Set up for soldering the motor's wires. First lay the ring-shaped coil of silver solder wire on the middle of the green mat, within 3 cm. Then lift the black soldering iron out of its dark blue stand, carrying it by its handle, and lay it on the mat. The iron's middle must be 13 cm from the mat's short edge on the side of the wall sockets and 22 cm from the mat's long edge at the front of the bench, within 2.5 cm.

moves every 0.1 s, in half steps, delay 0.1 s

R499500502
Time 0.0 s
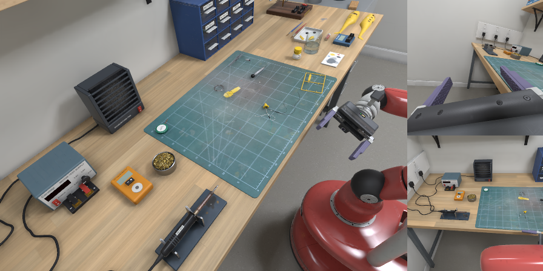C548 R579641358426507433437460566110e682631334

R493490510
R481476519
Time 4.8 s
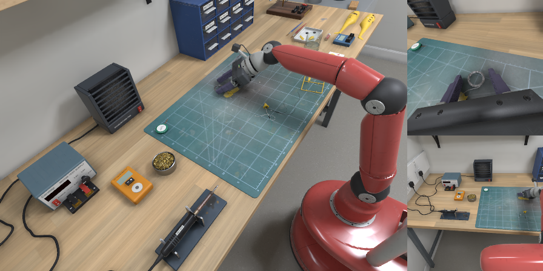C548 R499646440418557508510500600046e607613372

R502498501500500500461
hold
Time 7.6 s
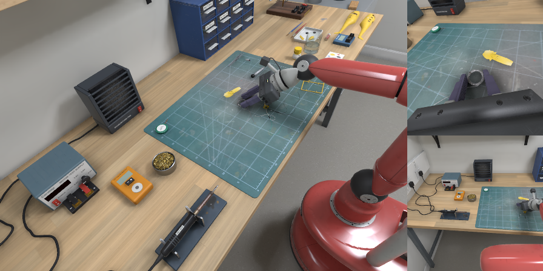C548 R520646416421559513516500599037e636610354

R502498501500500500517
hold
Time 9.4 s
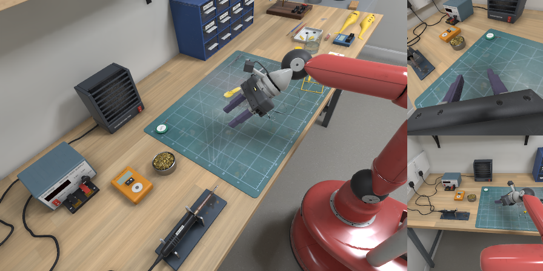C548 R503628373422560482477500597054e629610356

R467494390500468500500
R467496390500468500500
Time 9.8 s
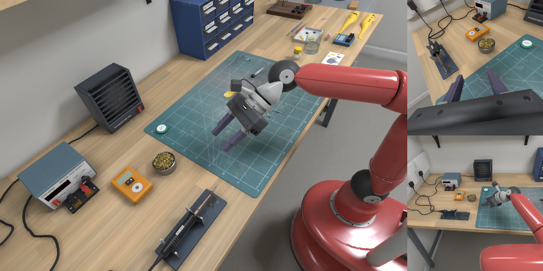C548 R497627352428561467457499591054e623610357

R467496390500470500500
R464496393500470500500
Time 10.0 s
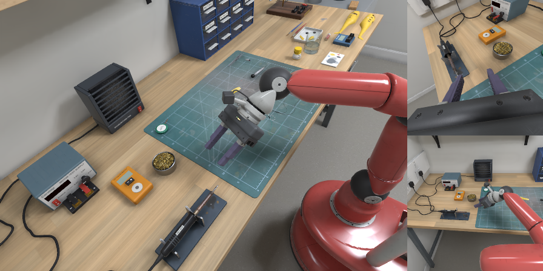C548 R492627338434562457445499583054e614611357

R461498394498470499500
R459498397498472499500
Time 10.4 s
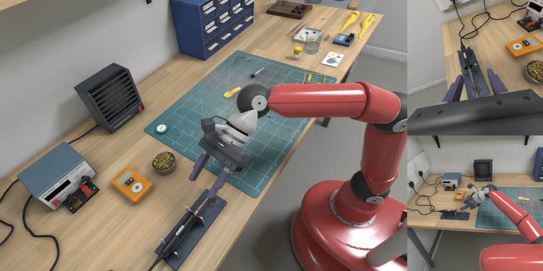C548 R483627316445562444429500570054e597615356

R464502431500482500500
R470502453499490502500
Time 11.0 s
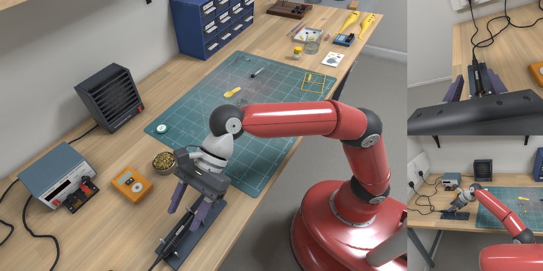C548 R475627302451562439422500562054e585619353

R501502498
R497512492
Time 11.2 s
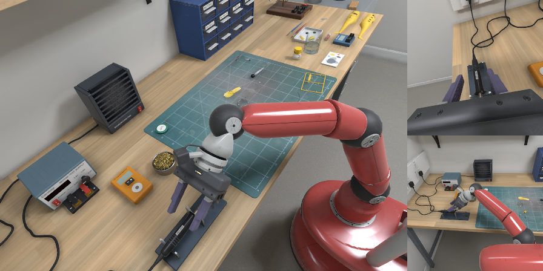C548 R475628302451562439422500562054e585620353

R490526485500498500500
R486538484
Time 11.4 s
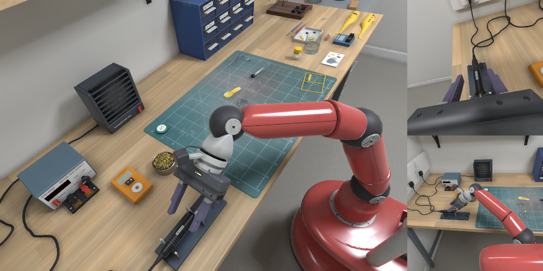C548 R474629301451562439422500562054e584620353

R488540485
R495534488499500502500
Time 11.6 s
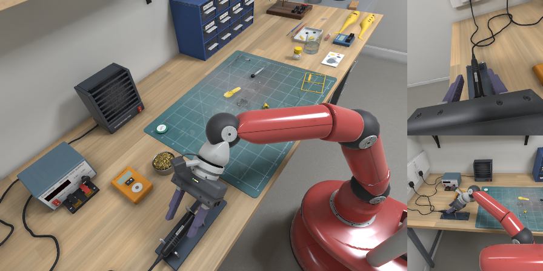C548 R473634299452562438421500562054e584620352

R497528494
R500514500
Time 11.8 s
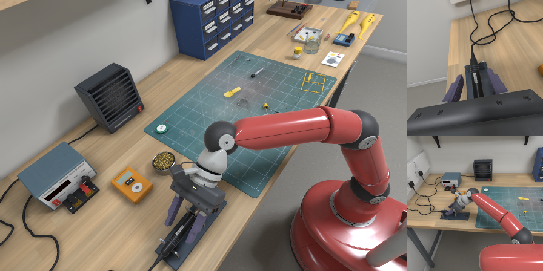C548 R472638298452562438421500562054e584620352

hold
R503498499
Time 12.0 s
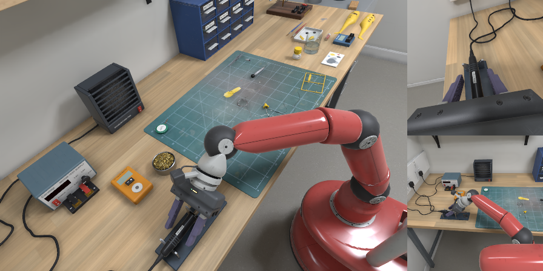C548 R471639298451562438421500562054e584620353

hold
hold
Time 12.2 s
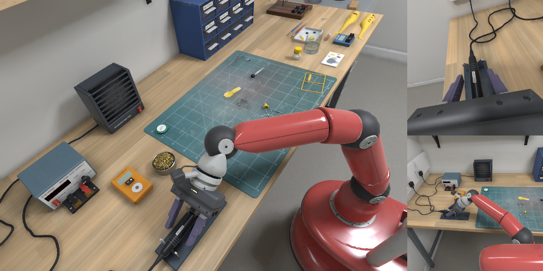C548 R472639298451562438421500562054e584620352

hold
R504498502500500500460
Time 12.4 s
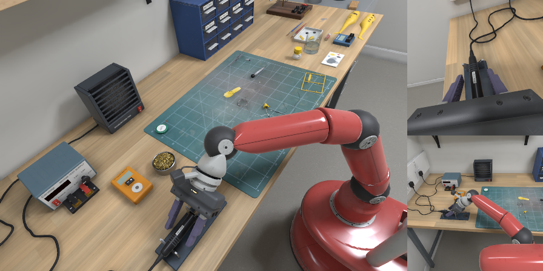C548 R471639298452562438421500562054e584620352

R504498502500500500460
R502498501500500500460
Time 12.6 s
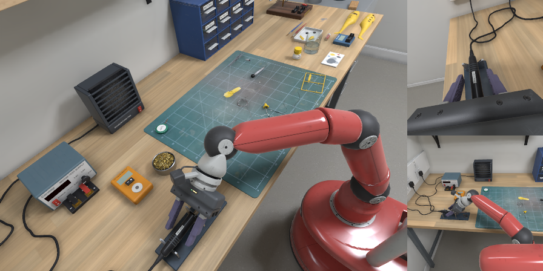C548 R472639298452562438421500562037e584620353

R503498499500500500463
R503498499
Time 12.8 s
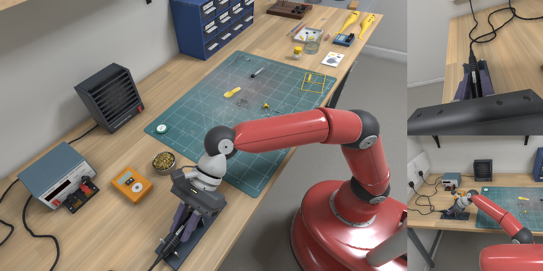C548 R471639298452562438421500562022e584620353

hold
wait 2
R503478499
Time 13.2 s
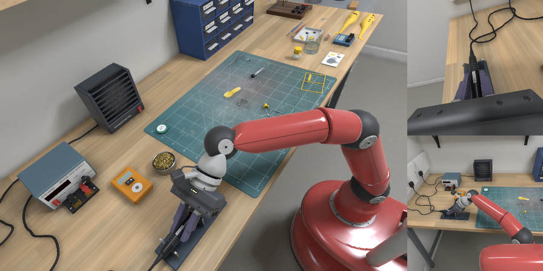C548 R471639298452562438421500562021e584620352

R503458499
R504448502
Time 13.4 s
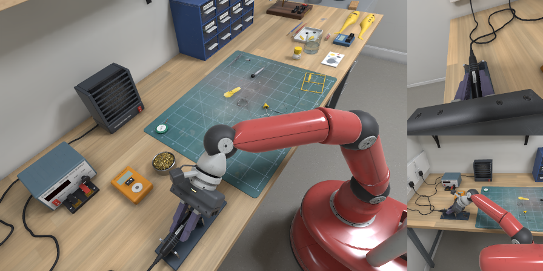C548 R472635298452562438421500562021e583621352

R503454504
R502470501
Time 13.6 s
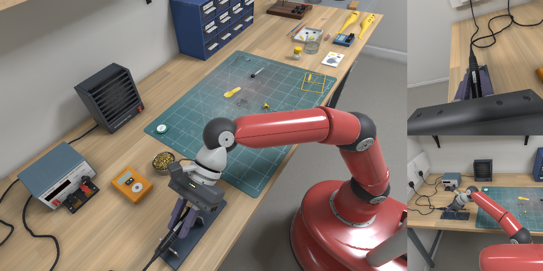C548 R472630298452562438421500562021e581622352

R503486499
hold
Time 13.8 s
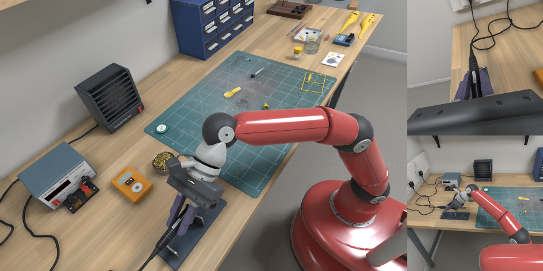C548 R472629298452562438421500562021e581622351

hold
R498498521
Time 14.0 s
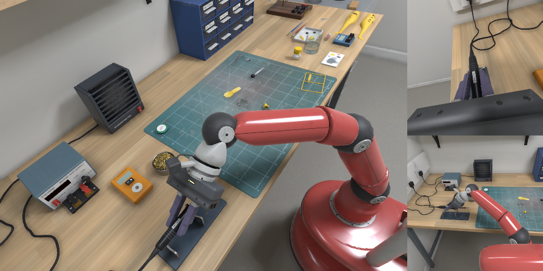C548 R472629298452562438421500562021e581622351

R496498546
R495498574
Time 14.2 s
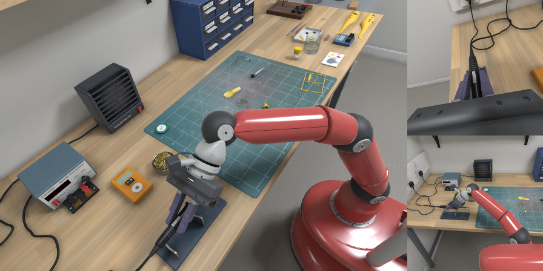C548 R471629302452562438421500562021e580622353

R496500590500498500500
R501504602500496500500
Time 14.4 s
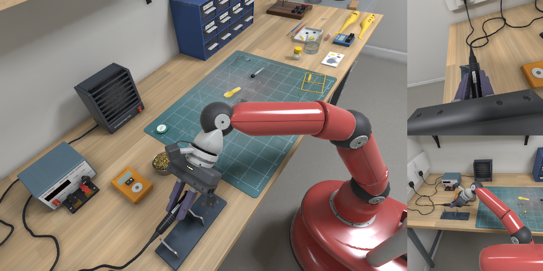C548 R470629311452562438421500561021e580622356

R511508605500494500500
R523508602500492500500
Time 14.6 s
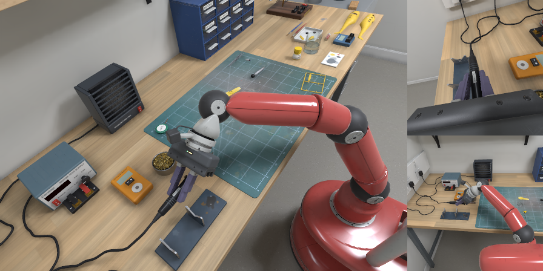C548 R471630322453562437420500560021e581622361

R532512598502490501500
R540516596502488501500
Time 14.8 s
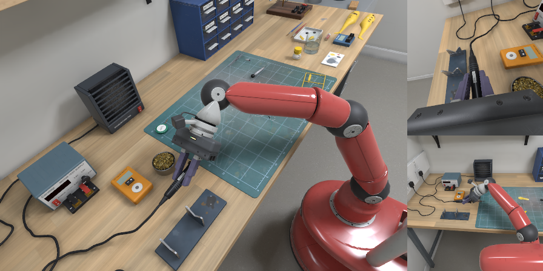C548 R474632333455562436418500557021e584621365

R545518596501488498500
R547518595501486498500
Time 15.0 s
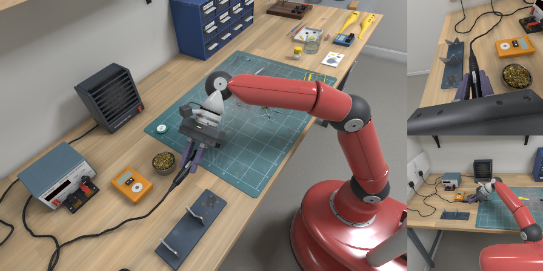C548 R478634343458562434415500553021e586620368

R548520593503486499500
R548520593503486499500
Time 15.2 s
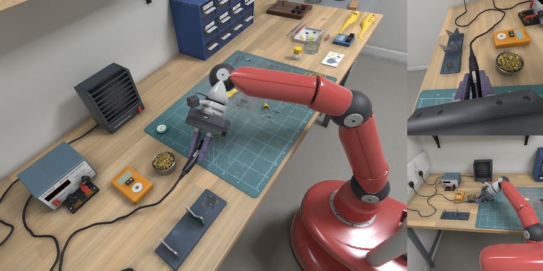C548 R483636353462563432413499549021e588620372

R546520589501486498500
R538526579501488498500
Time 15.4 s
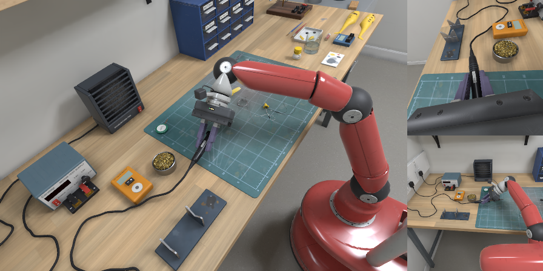C548 R488638362465563431411500545021e589620375

R530532563500492500500
R522534541500496500500
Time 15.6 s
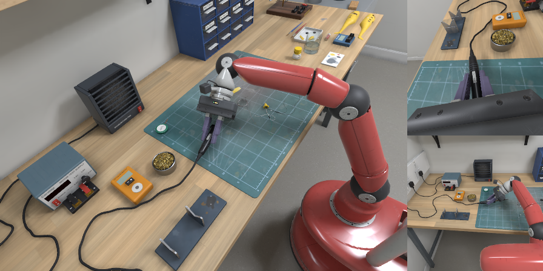C548 R491642369468563430409500542021e589620377

R513530523
R507518508
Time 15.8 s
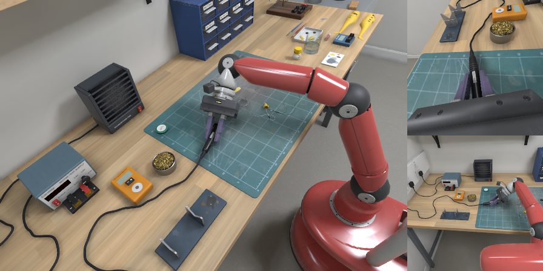C548 R492645372468563429409500541021e590620378

hold
hold
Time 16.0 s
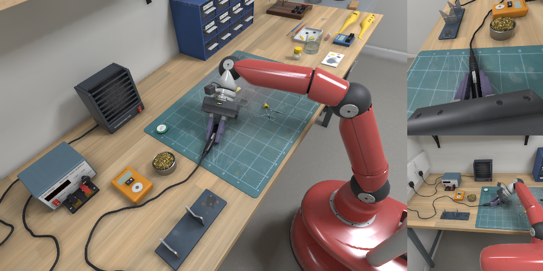C548 R492646372468564430409500541021e590620378

R502500501500500500529
hold
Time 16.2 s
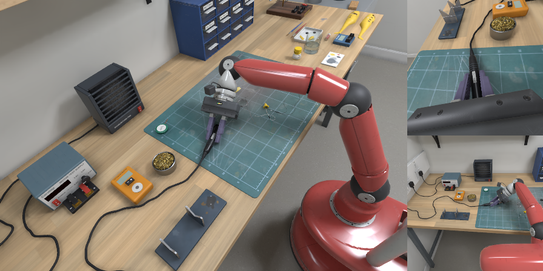C548 R492646372468564430409500541021e590620378

hold
hold
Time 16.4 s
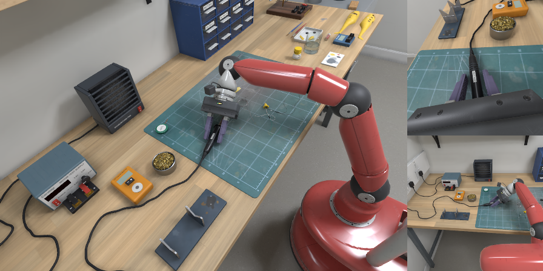C548 R492646372468564430409500541050e590620378

hold
hold
R503496499500500500514
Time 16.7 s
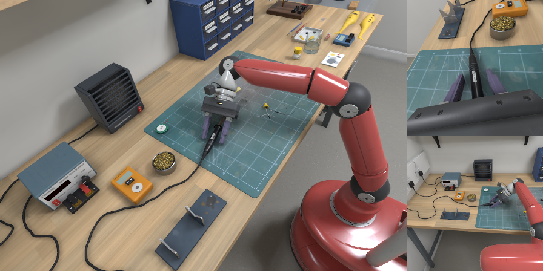C548 R492646372468563430409500541050e590620378

R504480502500502500500
R503460506500508500505
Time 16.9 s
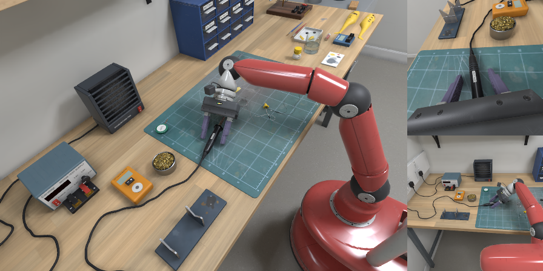C548 R492646372468564430409500541064e590620378

R506444510502516501500
R510438515502524501507
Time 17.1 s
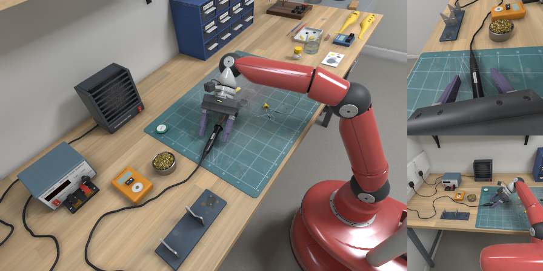C548 R492642373467564430410500543069e591620378

R514442516500530500500
R513450518499532502505
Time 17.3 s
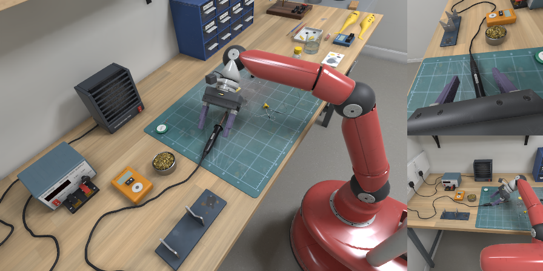C548 R493636374461564434414500550076e593618377

R511458517499528502500
R510466515500524500503
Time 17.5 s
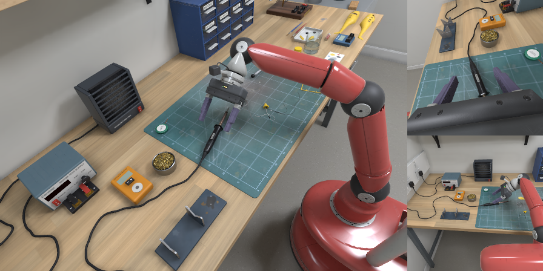C548 R495630376452564440422500562081e599616373

R510474512500520500500
R508480506500514500500
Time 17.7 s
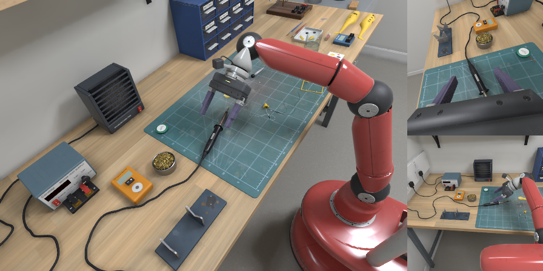C548 R495627378447564444427500568084e601615372

R504488505500508500500
hold
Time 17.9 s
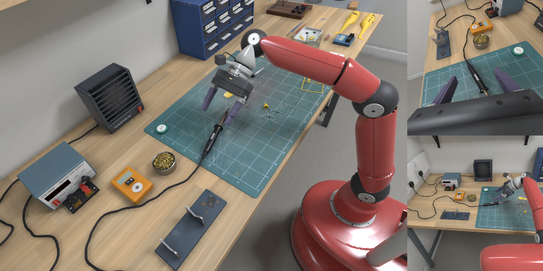C548 R496625378445564446430500571084e602614372

hold
hold
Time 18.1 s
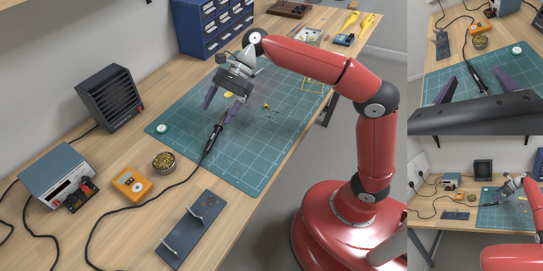C548 R496625378444564447431500572084e602614371

hold
hold
